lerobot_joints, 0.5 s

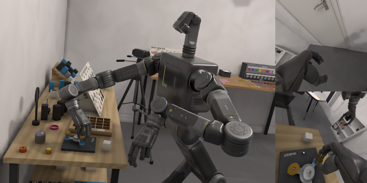R joints 66 18 -71 62 101 -81 -82, 483 -36 65, 0 0 -100, -48 87 0, 18, tips 14 30 124, 25 64 126, 6 63 125, -10 40 60, -21 40 54. L joints 33 69 -46 137 32 -98 92, 359 322 133, 0 0 -100, -81 -59 0, 45, tips 15 -17 124, 24 -77 126, 7 -76 126, -10 -40 66, -22 -39 60. Torso joints 331. Base. Camera 832 1214 690, -42 -87 -27, -91 40 14
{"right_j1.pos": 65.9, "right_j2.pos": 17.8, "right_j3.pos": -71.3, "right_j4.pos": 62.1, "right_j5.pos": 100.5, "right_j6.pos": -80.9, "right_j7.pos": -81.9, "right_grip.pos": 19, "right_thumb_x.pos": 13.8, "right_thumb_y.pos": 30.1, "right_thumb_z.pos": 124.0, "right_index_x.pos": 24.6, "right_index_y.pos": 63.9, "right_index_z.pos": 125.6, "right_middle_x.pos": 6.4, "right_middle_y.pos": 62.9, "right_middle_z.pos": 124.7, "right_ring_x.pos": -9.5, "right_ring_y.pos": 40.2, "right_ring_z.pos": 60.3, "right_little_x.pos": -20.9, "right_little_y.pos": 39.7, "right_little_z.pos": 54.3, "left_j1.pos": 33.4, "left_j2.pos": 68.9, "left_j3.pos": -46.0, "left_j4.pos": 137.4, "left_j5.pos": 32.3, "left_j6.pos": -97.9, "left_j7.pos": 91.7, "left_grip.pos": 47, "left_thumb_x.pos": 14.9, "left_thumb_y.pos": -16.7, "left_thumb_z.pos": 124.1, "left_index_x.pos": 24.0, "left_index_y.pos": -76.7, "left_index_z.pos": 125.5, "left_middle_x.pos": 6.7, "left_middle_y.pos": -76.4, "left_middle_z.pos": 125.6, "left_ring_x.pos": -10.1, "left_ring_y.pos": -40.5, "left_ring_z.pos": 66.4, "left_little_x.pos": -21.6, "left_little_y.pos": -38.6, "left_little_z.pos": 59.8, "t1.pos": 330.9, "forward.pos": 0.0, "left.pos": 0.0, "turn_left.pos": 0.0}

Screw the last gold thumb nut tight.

{"right_j1.pos": 61.2, "right_j2.pos": 31.6, "right_j3.pos": -74.3, "right_j4.pos": 90.9, "right_j5.pos": 72.5, "right_j6.pos": -53.1, "right_j7.pos": -12.8, "right_grip.pos": 3, "right_thumb_x.pos": 17.1, "right_thumb_y.pos": 45.4, "right_thumb_z.pos": 119.5, "right_index_x.pos": 22.7, "right_index_y.pos": 55.1, "right_index_z.pos": 122.7, "right_middle_x.pos": 6.0, "right_middle_y.pos": 56.5, "right_middle_z.pos": 122.3, "right_ring_x.pos": -9.5, "right_ring_y.pos": 41.1, "right_ring_z.pos": 57.0, "right_little_x.pos": -21.1, "right_little_y.pos": 40.8, "right_little_z.pos": 51.3, "left_j1.pos": 33.3, "left_j2.pos": 69.0, "left_j3.pos": -45.9, "left_j4.pos": 137.3, "left_j5.pos": 32.4, "left_j6.pos": -97.8, "left_j7.pos": 91.6, "left_grip.pos": 47, "left_thumb_x.pos": 15.0, "left_thumb_y.pos": -16.8, "left_thumb_z.pos": 124.1, "left_index_x.pos": 24.0, "left_index_y.pos": -76.2, "left_index_z.pos": 124.8, "left_middle_x.pos": 6.7, "left_middle_y.pos": -76.4, "left_middle_z.pos": 125.0, "left_ring_x.pos": -10.2, "left_ring_y.pos": -40.6, "left_ring_z.pos": 66.5, "left_little_x.pos": -21.3, "left_little_y.pos": -38.6, "left_little_z.pos": 59.8, "t1.pos": 330.9, "forward.pos": 0.0, "left.pos": 0.0, "turn_left.pos": 0.0}
